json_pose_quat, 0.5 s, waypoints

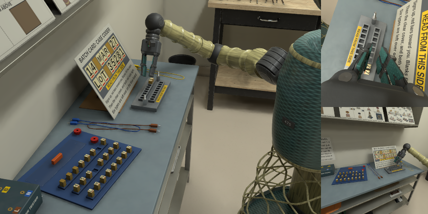R 469 -605 103, 38 37 -85, 69 -73 -1, 23. Base. Camera 1295 830 939, -45 -72 -52, -85 53 1
{"arm": {"position": [0.469, -0.605, 0.103], "rotation": [0.105, -0.893, -0.355, -0.255], "gripper": 0.023}, "base": [0.000, 0.000, 0.000]}

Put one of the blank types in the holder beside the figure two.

{"arm": {"position": [0.619, -0.493, 0.108], "rotation": [0.096, -0.901, -0.335, -0.259], "gripper": 0.026}}
